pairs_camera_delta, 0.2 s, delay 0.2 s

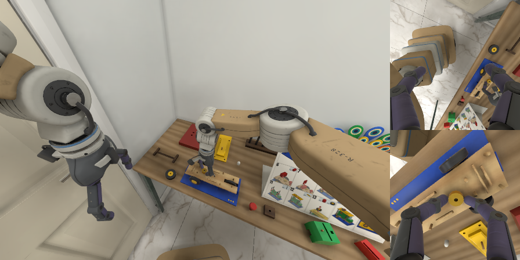R 48 196 634, 0 75 66, -48 -58 66, 26, tips 0 -20 145, 0 23 146. L -179 135 310, 0 75 66, -4 -66 75, 100, tips 0 59 146, 0 -58 146. Base. Head -7 41. Camera 1400, 0 -75 -66

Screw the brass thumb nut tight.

R: position x=-1 y=-4 z=-3 rotation rx=-0.5 ry=-40.4 rz=-35.6 grip=+3 thumb thumb_x=+0 thumb_y=-3 thumb_z=+0 index index_x=+0 index_y=-1 index_z=+0 | L: position x=+0 y=+0 z=+0 rotation rx=+0.0 ry=+0.0 rz=+0.1 grip=-1 thumb thumb_x=+0 thumb_y=+0 thumb_z=+0 index index_x=+0 index_y=+0 index_z=+0 | base forward=+0 left=+0 turn_left=+0.0
